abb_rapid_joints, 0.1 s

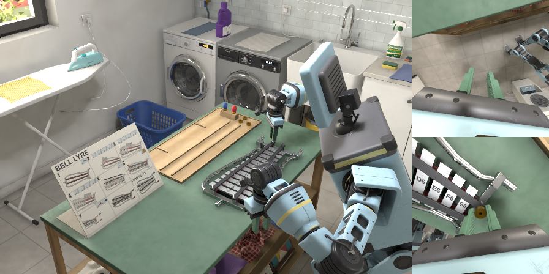R joints 115 84 -79 127 -86 96 -158, 373 -392 78, -1 0 -100, 36 -93 0, 25. L joints 119 74 -62 117 -76 115 -8, 399 388 197, 1 -1 -100, -80 -59 0, 29. Torso joints 383. Base. Camera 408 1421 1145, 14 -85 -51, -99 -16 0
T_ROB_R: MoveAbsJ [114.8,84.3,-79.4,127.5,-85.9,95.8,-157.8], vmax, fine, tool0;
T_ROB_R: g_MoveTo 25.0;
T_ROB_L: MoveAbsJ [119.2,74.3,-61.9,116.6,-76.2,114.6,-8.1], vmax, fine, tool0;
T_ROB_L: g_MoveTo 29.1;
Set_torso [382.6];
Set_base [0.0,0.0,0.0];

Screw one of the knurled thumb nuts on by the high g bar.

T_ROB_R: MoveAbsJ [114.0,84.4,-79.8,127.5,-86.7,94.9,-157.9], vmax, fine, tool0;
T_ROB_R: g_MoveTo 17.1;
T_ROB_L: MoveAbsJ [119.1,74.3,-61.9,116.5,-76.2,114.6,-8.1], vmax, fine, tool0;
Set_base [-0.1,0.2,0.0];
